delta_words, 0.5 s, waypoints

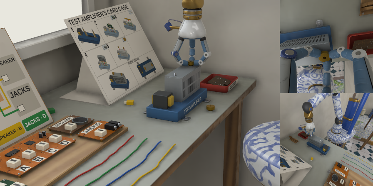R 158 392 1441, 0 100 0, 92 0 38, 18, tips 0 -22 132, 13 7 132, -12 8 132. Camera 503, -1 32 95, 100 2 0

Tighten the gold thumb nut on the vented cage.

R near 2 cw 31 close 15t500507496i493497496m506493495
